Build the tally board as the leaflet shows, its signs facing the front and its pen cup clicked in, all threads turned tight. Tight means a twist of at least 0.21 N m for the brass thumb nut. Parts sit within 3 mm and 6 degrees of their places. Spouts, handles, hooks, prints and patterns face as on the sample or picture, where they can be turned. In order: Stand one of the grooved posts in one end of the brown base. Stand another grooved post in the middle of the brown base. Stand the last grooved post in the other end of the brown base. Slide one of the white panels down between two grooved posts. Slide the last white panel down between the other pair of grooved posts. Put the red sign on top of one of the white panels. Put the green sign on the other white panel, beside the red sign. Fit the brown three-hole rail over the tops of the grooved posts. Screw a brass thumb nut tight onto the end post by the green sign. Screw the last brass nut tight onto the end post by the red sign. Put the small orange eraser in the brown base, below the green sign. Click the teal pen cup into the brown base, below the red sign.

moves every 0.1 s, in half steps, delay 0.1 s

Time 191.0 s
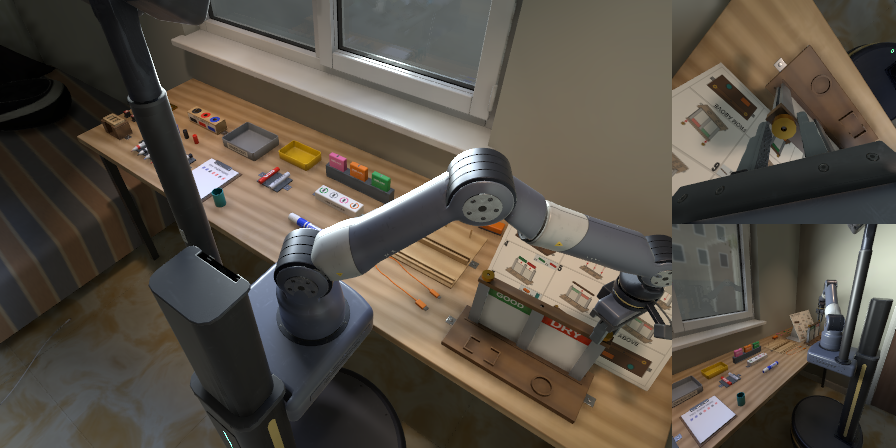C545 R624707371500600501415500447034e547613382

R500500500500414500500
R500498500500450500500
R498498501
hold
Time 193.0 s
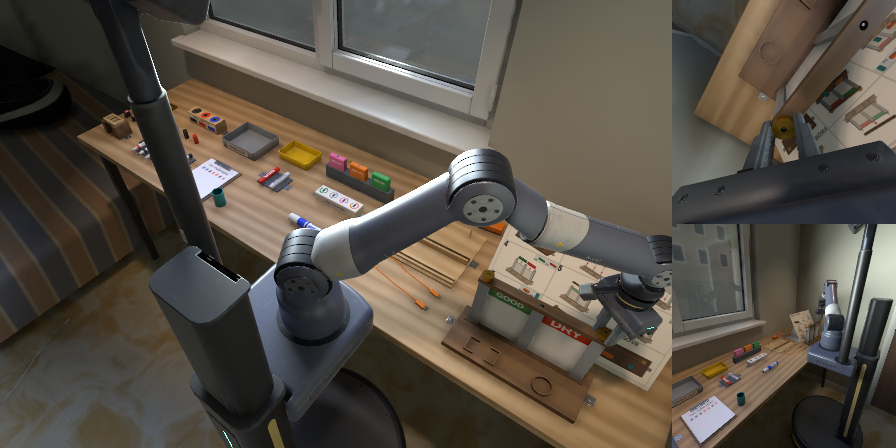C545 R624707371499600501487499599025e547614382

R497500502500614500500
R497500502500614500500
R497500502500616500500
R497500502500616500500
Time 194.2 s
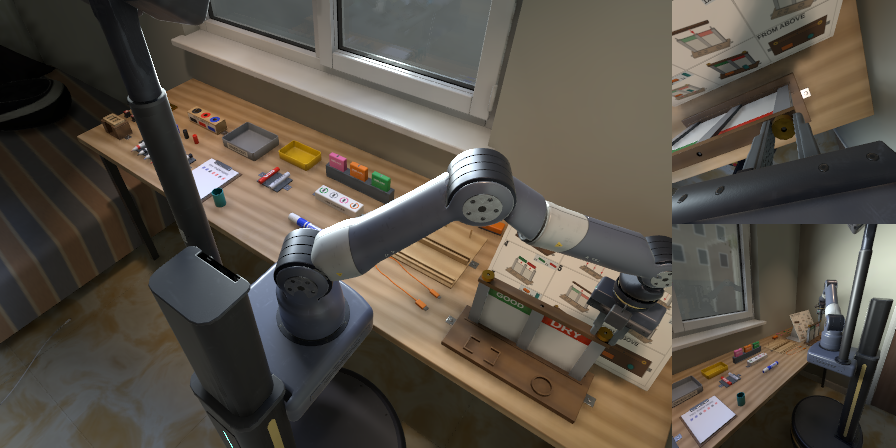C545 R624707371500600501571501430025e547613382

R498500501500586500500
R498500501500552500500
hold
hold
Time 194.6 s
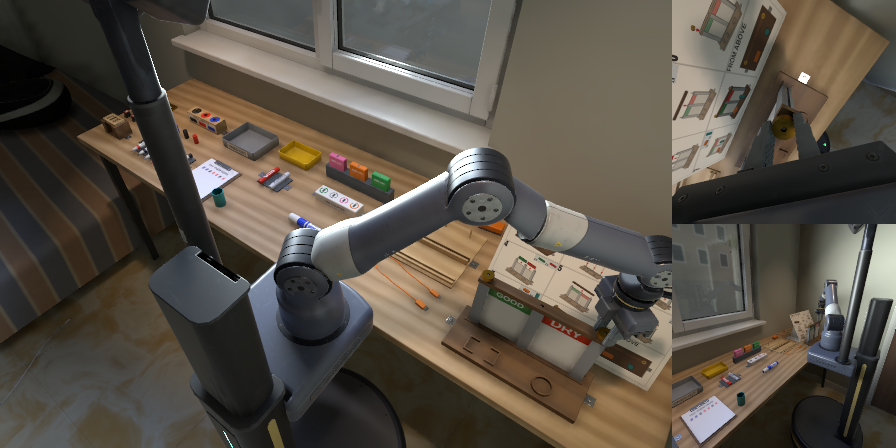C545 R624707371500600501507500400025e547613382

hold
R498500501500464500510
R498500501500428500509
R498500501500406500500
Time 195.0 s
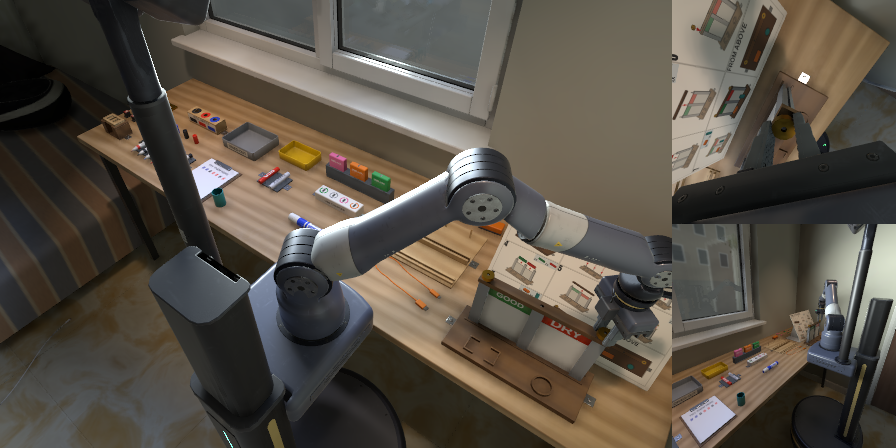C545 R624707371500600501510501400025e547613382

R498498501500394500500
R498498501500390500500
R497498500500388500500
R497498500499386498500
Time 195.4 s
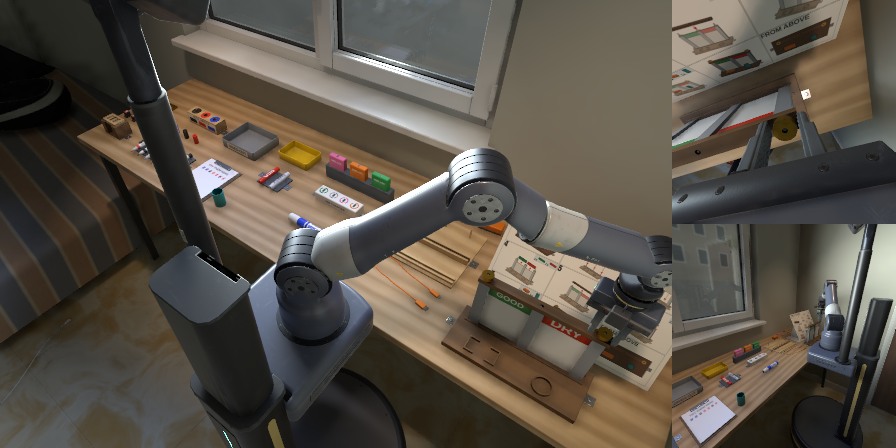C545 R624707371500600501574501433034e547614382

R497498500499386498500
R498498501500388500500
R500498500500386500500
R500498500500388500500
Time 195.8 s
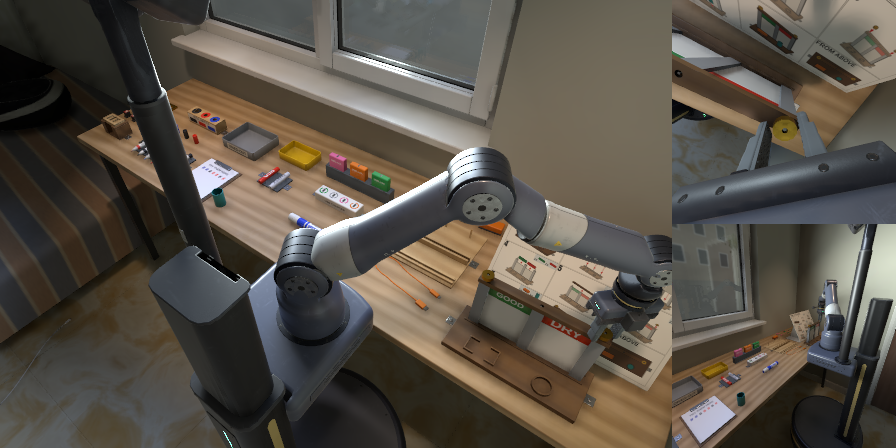C545 R624707371500600500598500521034e547613382

R497498500500388500500
R497500500500388500500
R497500500500386500500
R498498501500388500500
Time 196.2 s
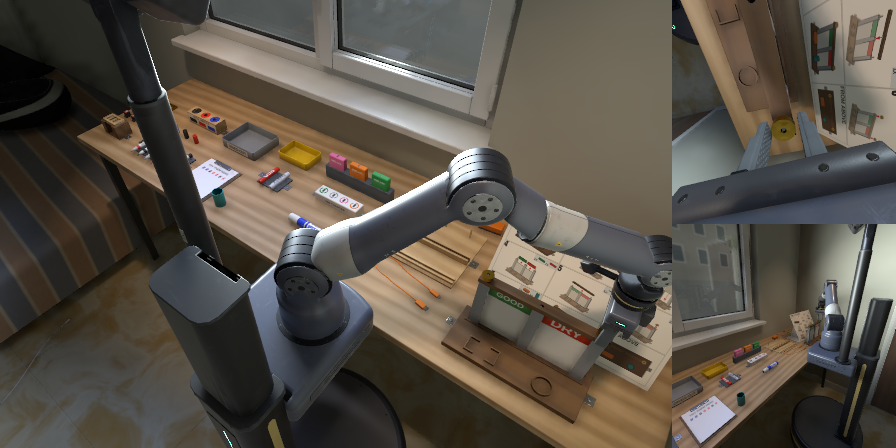C545 R624707371500600500557500582034e547614382

R498498501500388500500
R498498501500390500500
R497498500500388500500
R497498500500388500500
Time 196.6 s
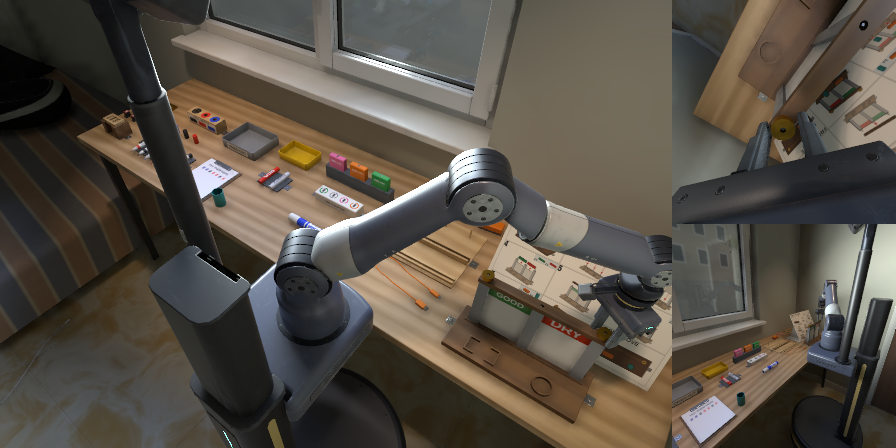C545 R624707371500600500476499597034e547614382

R497500500500386500500
R498500501500386500500
R498498501502392499500
R498498501502402499500
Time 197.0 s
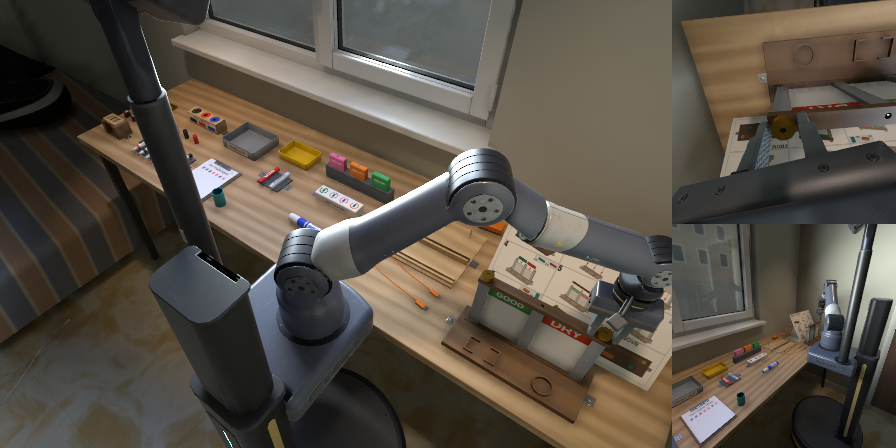C545 R624707371499600500411499545034e548614382

R499498498499416498500
R499498498499450498500
R498498501500484500500
hold
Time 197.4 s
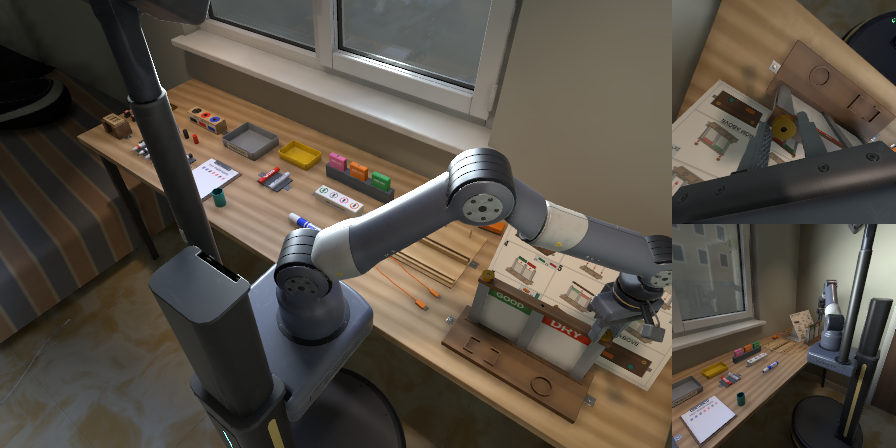C545 R624707371500600500403500477034e547614382

R498500501500500500500
R497498500500500500487
R497498500
hold
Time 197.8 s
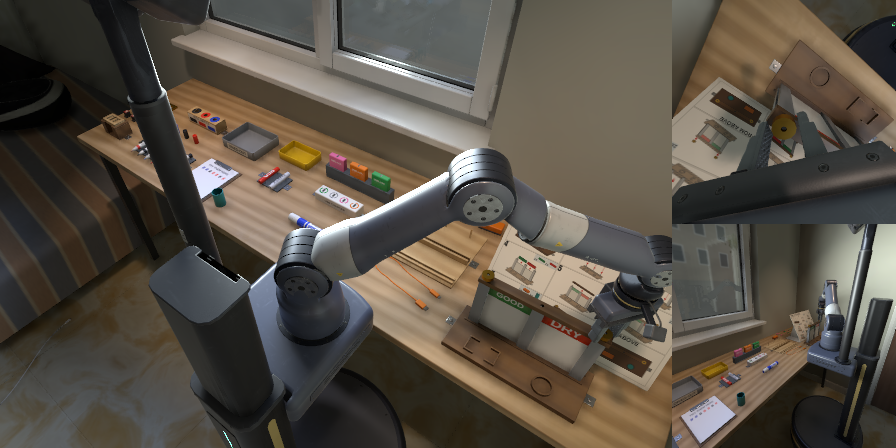C545 R624707371499600501403500476032e547614382

hold
R498498501500506500500
R498498501500534500494
R497498500500568500500
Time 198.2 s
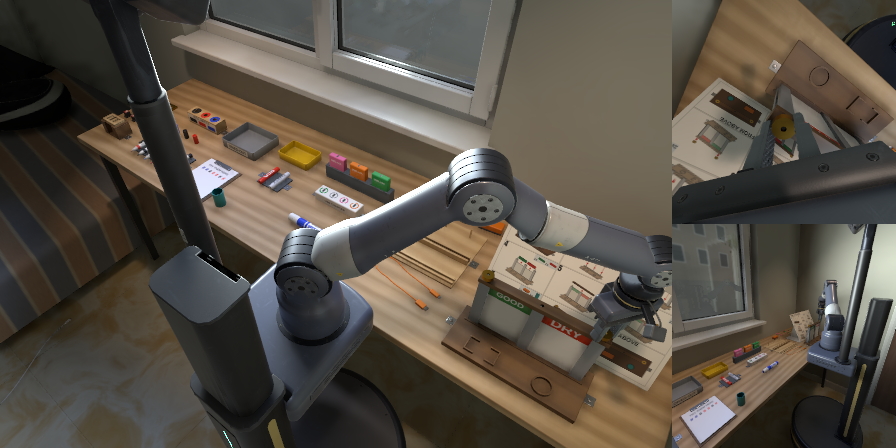C545 R624707371499600501402499478025e547614382

R497498500500592500500
R497498500500604500500
R497498500500608500500
R497498500500612500500
